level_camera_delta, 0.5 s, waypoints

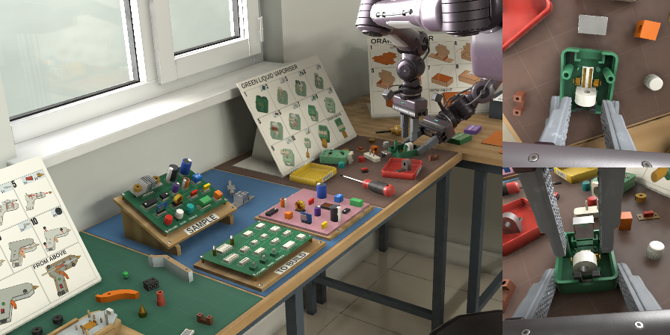R 456 720 1990, -81 45 -38, -42 1 91, 65. L 440 679 1983, 0 100 0, -42 0 91, 32. Base. Camera 1478, -2 36 93, 100 6 0

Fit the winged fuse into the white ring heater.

R500501500500500500490 L518511508495500510500 B500500500
